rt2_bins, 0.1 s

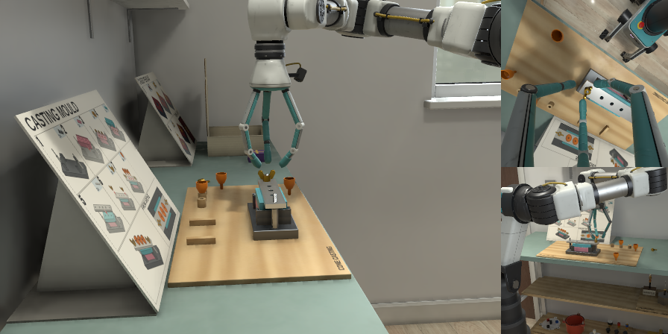R 508 -185 114, 1 0 -100, -18 98 0, 40, tips 0 -26 200, 23 13 199, -25 10 199. Base. Camera 473 851 334, 7 -97 -22, -100 -7 -2

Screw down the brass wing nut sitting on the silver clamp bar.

0 138 116 126 131 127 118 204 128 131 128 126 126 128 130 129 128 128 128 128
